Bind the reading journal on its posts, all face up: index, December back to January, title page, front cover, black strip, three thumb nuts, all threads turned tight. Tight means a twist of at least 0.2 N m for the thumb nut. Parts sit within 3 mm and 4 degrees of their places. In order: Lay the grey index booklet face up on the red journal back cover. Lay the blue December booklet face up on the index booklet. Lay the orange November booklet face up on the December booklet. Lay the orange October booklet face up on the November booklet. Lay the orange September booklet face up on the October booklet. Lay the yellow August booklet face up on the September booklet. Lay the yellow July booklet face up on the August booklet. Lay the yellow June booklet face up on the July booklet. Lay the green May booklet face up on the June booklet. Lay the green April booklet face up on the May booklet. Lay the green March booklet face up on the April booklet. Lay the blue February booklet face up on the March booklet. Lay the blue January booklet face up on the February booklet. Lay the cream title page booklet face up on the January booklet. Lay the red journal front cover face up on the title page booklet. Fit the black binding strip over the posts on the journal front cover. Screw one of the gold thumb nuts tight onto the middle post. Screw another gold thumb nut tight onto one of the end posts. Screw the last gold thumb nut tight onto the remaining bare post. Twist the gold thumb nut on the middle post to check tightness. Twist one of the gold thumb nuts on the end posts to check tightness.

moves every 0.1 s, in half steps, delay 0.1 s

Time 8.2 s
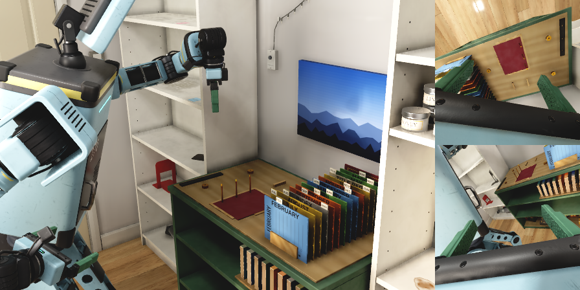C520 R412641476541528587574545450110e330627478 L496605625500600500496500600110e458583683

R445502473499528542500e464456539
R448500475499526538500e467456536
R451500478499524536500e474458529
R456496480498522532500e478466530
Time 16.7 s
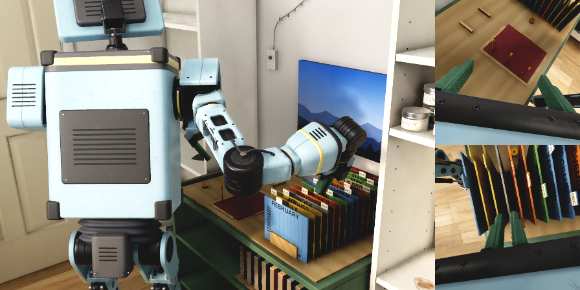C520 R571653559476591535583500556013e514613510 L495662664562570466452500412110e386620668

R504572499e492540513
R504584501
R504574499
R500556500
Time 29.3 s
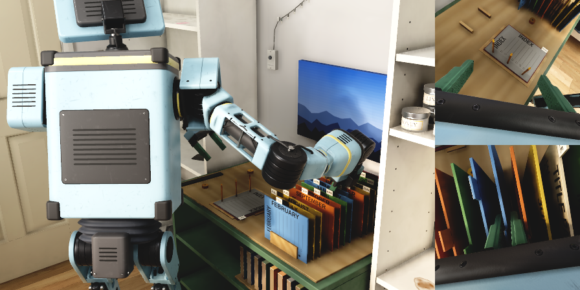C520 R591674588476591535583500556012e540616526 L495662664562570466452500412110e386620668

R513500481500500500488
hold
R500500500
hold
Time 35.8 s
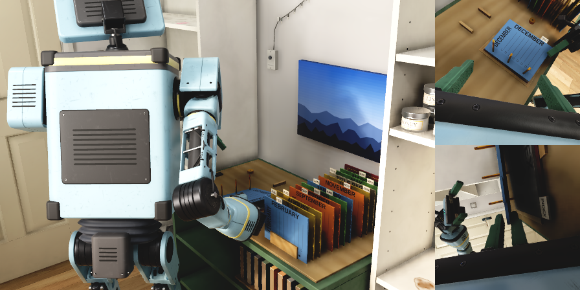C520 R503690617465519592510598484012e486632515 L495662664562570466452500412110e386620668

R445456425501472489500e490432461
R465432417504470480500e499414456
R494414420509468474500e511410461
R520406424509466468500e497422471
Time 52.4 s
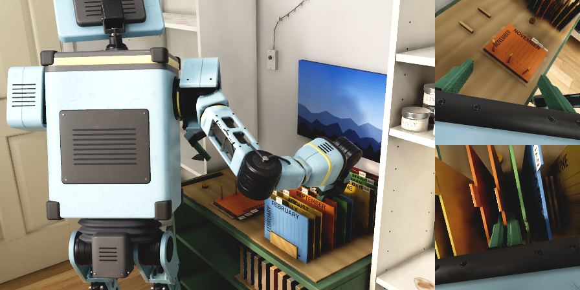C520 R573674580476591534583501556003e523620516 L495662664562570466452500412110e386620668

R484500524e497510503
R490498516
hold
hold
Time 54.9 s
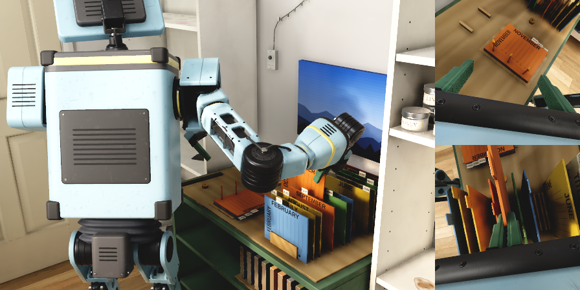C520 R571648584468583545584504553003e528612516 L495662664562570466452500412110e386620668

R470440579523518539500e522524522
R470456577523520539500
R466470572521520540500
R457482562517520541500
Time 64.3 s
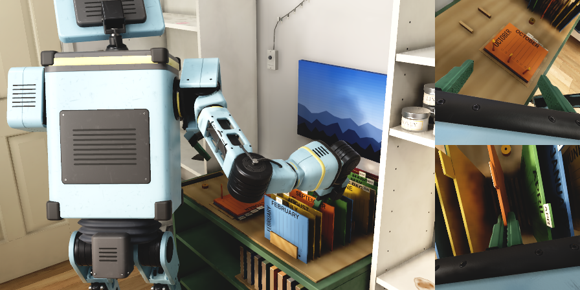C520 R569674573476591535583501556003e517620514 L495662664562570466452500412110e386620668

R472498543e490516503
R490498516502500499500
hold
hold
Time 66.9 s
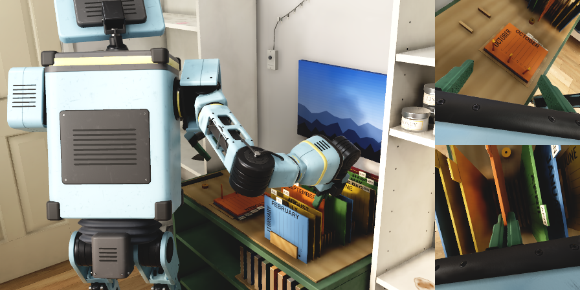C520 R570664573475590536583501556003e518616512 L495662664562570466452500412110e386620668

R471394553519506519500e518492505
R467404567520512531500
R467420575522514537500
R470438577523516539500
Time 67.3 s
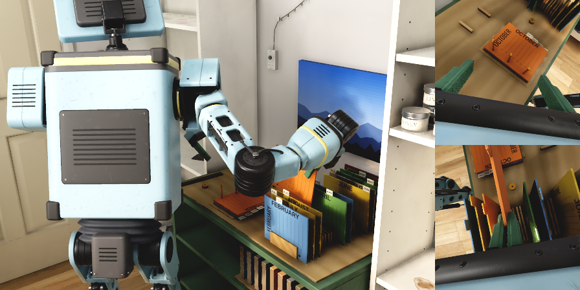C520 R564645584464580548585507551003e523615514 L495662664562570466452500412110e386620668

R470454577523520541500
R467466575522520541500
R460480565515520541500
R449490558511520543500
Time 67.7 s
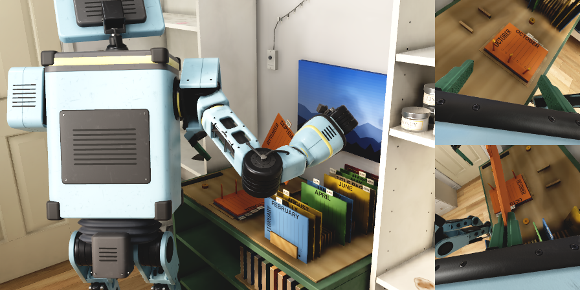C520 R556635602450556566587530540003e525620517 L495662664562570466452500412110e386620668

R440494548511518543500e468538504
R432496545511518543500e457540503
R424504539509520541500e443526493
R417510530505520542500e429514482
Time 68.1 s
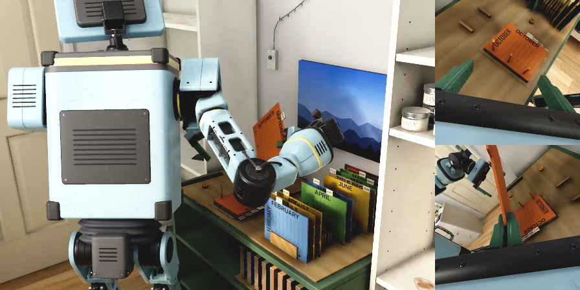C520 R541635612446533577578554531003e516627517 L495662664562570466452500412110e386620668

R413516523503522543500e410516482
R412520520503522541500e399516486
R414526513499524538500e388510491
R418532507495526537500e379500494
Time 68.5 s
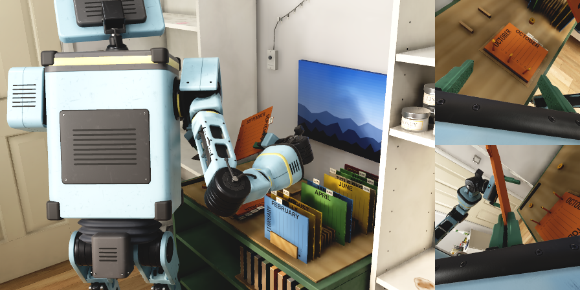C520 R524638616451518585564574522003e494630514 L495662664562570466452500412110e386620668

R429538501495528537500
R441546498495528537500e394474498
R459560496493528536500e437462493
R477576495491526537500e476462484
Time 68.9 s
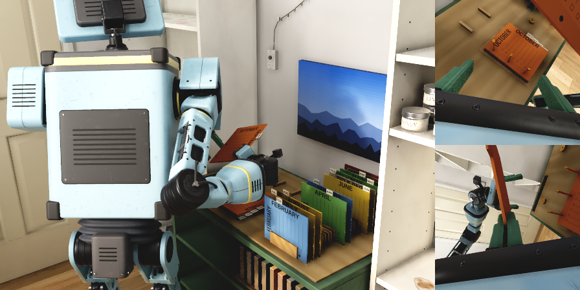C520 R510647617467509594543590507003e472625513 L495662664562570466452500412110e386620668

R494590495491524538500e499486492
R510596497491522538500
R521592502489518533500
R525572505493512525500
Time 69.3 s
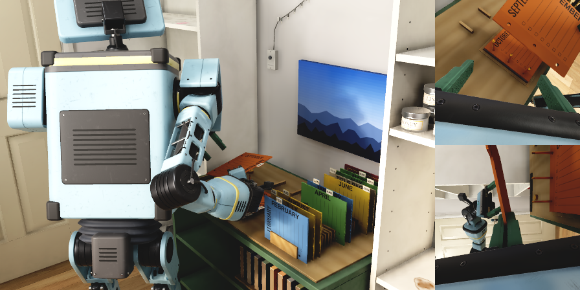C520 R510669617483509598513599493003e473626514 L495662664562570466452500412110e386620668

R518544503497506516500
hold
hold
hold
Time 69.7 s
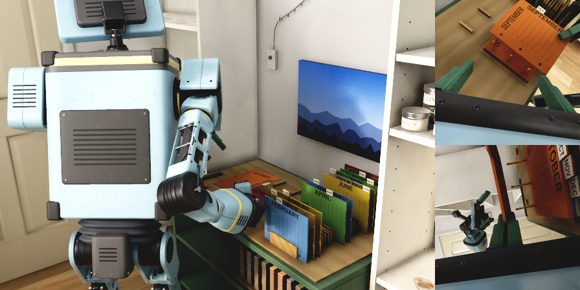C520 R512675617484509598506599492003e475629515 L495662664562570466452500412110e386620668

R501504516
R503508530
R504510526500498500500
R502510514
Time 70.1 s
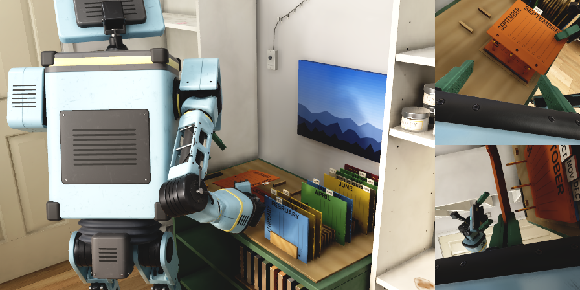C520 R513676622484509598506599491003e478632516 L495662664562570466452500412110e386620668

R499514504e497512509
R498516501
R500520500
R500522500
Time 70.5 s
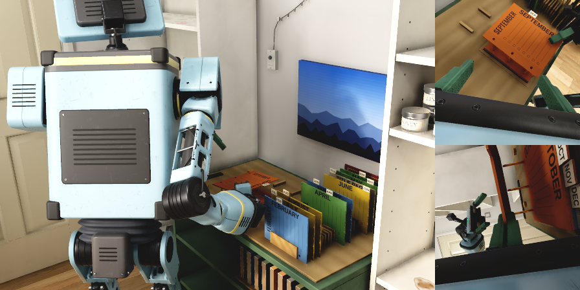C520 R513680622484510598506599491003e478635518 L495662664562570466452500412110e386620668

R500514500
R500504500
hold
hold
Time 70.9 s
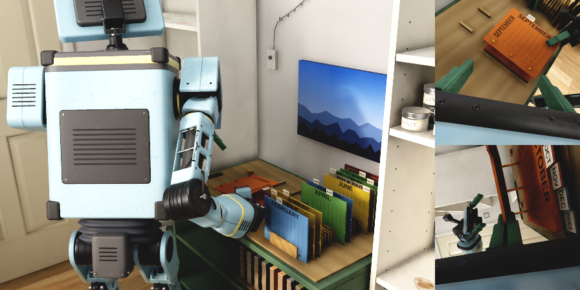C520 R513682622484510598506599491003e478636519 L495662664562570466452500412110e386620668

R500520500494500495500
R500540500489500493500
R501538502489500493500
R500526500492500494510
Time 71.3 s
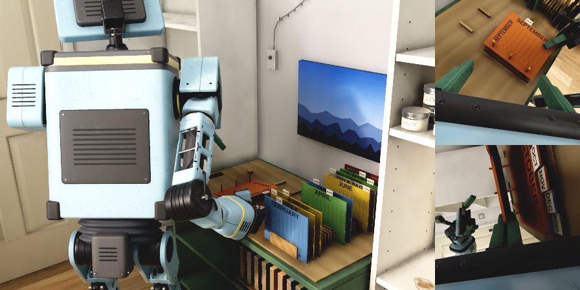C520 R513688623484516597510598486003e479637519 L495662664562570466452500412110e386620668

R500512500497500497509
hold
R500500500
R496500499500498500500
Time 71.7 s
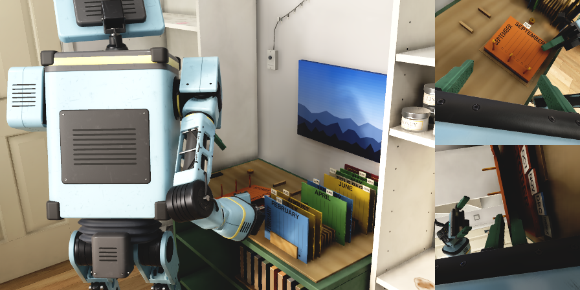C520 R512690622484517597511598484012e480637519 L495662664562570466452500412110e386620668

R477500488499488503500e505494494
R457500478497474505500e523486486
R446500469495466506500e532480482
R443498459495466506500e531474480
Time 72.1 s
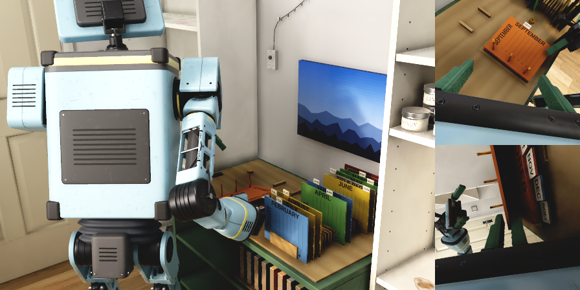C520 R505690618468519593511598484012e483634517 L495662664562570466452500412110e386620668

R441488439496468499500
R443472419498470492500
R462456405499468484500e507416456
R485442400498462475500e516408459
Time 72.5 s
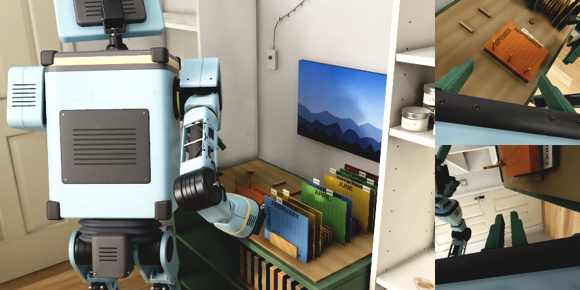C520 R494684602449523583520597485012e486621509 L495662664562570466452500412110e386620668

R512434404499460471500e515414468
R535428411501462470500e492440482
R553430422502466468500e473474494
R567432426503466463500e471502503
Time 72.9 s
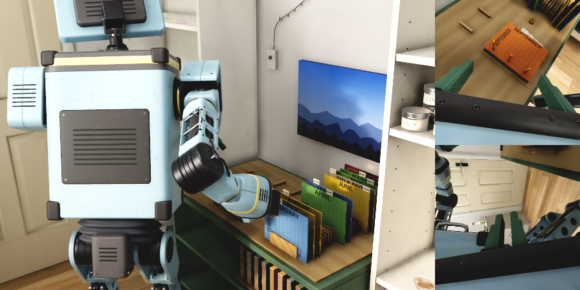C520 R502667580434540564549587496012e485607504 L495662664562570466452500412110e386620668

R578438435502468461500e488528510
R585444444502470461500e513526507
R590454455502472461500e541502497
R595460463504474459500e557484495
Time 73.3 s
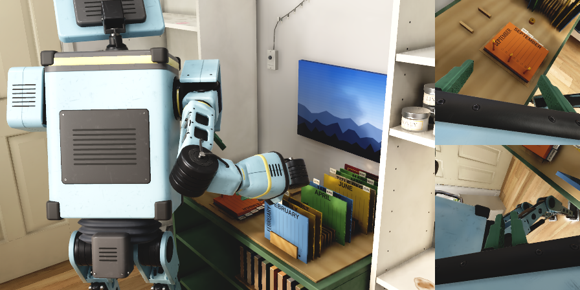C520 R521656568436559550572569511012e487609505 L495662664562570466452500412110e386620668

R598468471506476458500e558484496
R596478478508476458500e552492500
R595486482508476458500e549498503
R594492485508476458500e546502506
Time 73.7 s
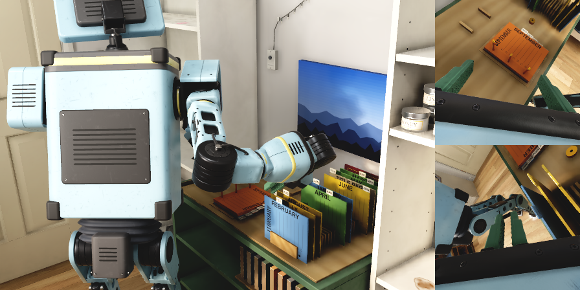C520 R539651563447573544585546526012e499607505 L495662664562570466452500412110e386620668

R590500486508478458500e538508507
R584510486508478458500
R574518483504474459500
R566524477500472460500
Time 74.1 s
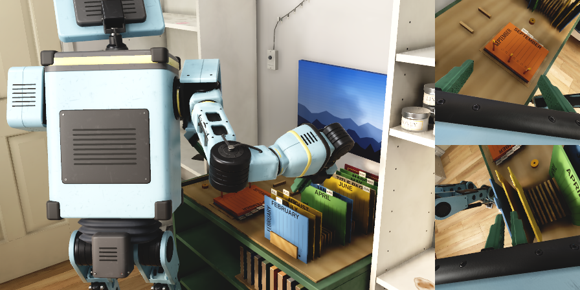C520 R559653559467586539588513546012e507609506 L495662664562570466452500412110e386620668

R551524475500476466500
R536522476498482475500
R520514485498490486500
R505504496498496494500
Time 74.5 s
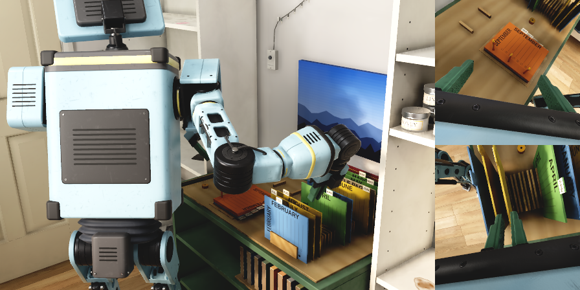C520 R566657555476590535583501556012e508610507 L495662664562570466452500412110e386620668

hold
hold
R499520498
R499540498
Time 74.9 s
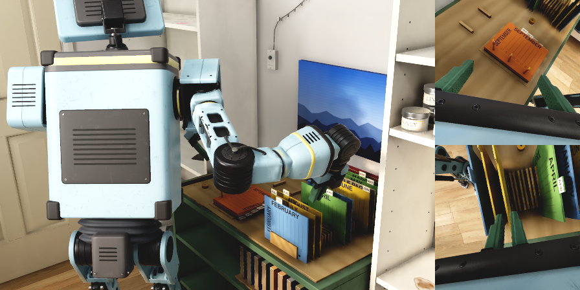C520 R566659555476591535583500556012e508610507 L495662664562570466452500412110e386620668

R500558500e493536511
R500566500e495536512
R500556500e497526509
R500536500500500500488
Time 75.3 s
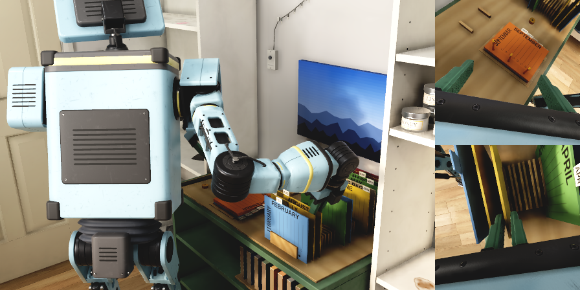C520 R566672556476591535583500556010e507617509 L495662664562570466452500412110e386620668

R500518500
hold
hold
R500500500
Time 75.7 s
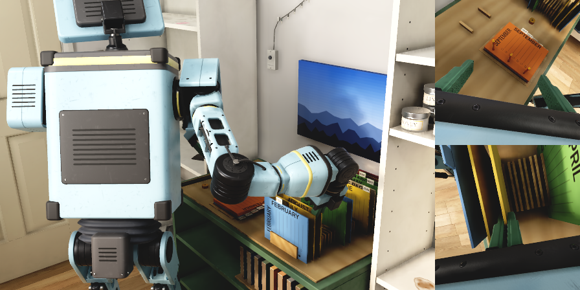C520 R566673555476591535583500556003e507618510 L495662664562570466452500412110e386620668

R499478504
R495446510502500499500
R485408526508502506500
R474388544515502514500
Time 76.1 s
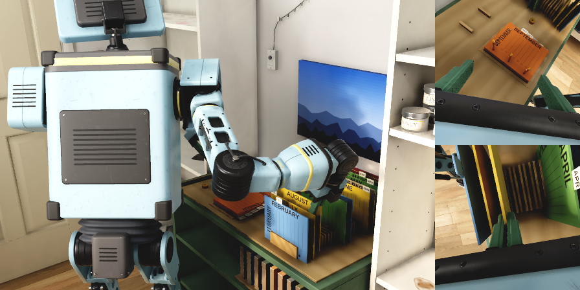C520 R564662558475590537583501556003e507613508 L495662664562570466452500412110e386620668

R467394561520508525500e518482498
R463406577524514536500
R465424587526518542500
R464440591524520543500
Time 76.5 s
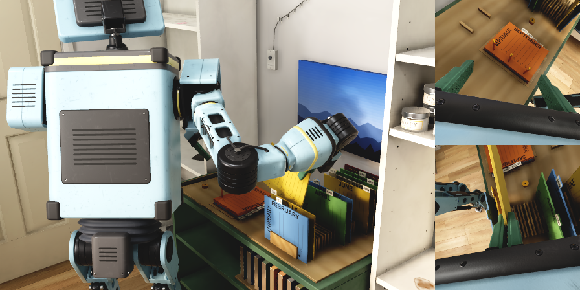C520 R557641573460574553586512549003e512610508 L495662664562570466452500412110e386620668

R459460590520522544500
R452474587516522545500
R445484578514520546500e488534508
R438490574513520546500e477538507
